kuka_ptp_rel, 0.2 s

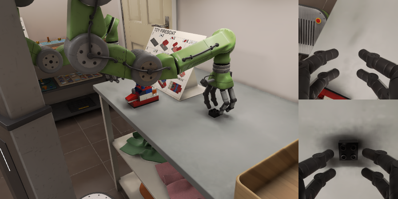R joints 26 -14 66 50 135 127 39, 459 -386 30, 0 0 -100, 36 93 0, 44, tips 18 -30 147, 18 30 147, -18 30 146, -18 -30 147. L joints -14 -32 70 76 119 149 -37, 410 116 76, 0 0 -100, 99 17 0, 30, tips 19 23 146, 18 -23 146, -18 -22 146, -18 23 146. Torso joints 707. Base. Camera -314 -684 469, 69 58 -44, 61 -79 -7

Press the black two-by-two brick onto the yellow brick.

R: PTP_REL {A1 -0.08, A2 0.49, A3 -1.21, A4 -0.02, A5 0.72, A6 -1.17, A7 0.80}
R: GRIP(36.4)
R: SET_thumb({thumb_x 0.0, thumb_y 5.3, thumb_z 0.0})
R: SET_index({index_x 0.0, index_y -5.7, index_z 0.0})
R: SET_middle({middle_x 0.0, middle_y -5.7, middle_z 0.0})
R: SET_ring({ring_x 0.0, ring_y 6.2, ring_z 0.0})
L: PTP_REL {A1 -0.01, A2 0.09, A3 -0.03, A4 -0.07, A5 0.00, A6 -0.01, A7 0.01}
L: GRIP(30.4)
